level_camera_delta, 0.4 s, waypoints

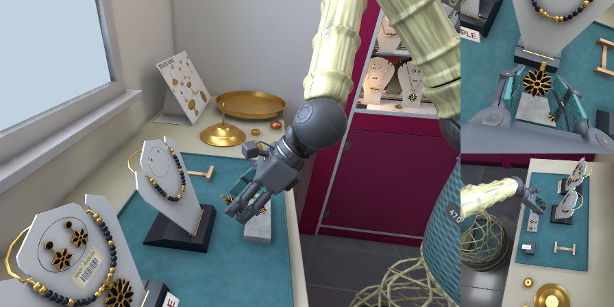R 35 360 415, -54 84 7, 13 1 99, 54. Base. Camera 457, 2 50 87, 100 -4 0

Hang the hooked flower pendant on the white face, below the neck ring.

R452497500506500544490 B500500500
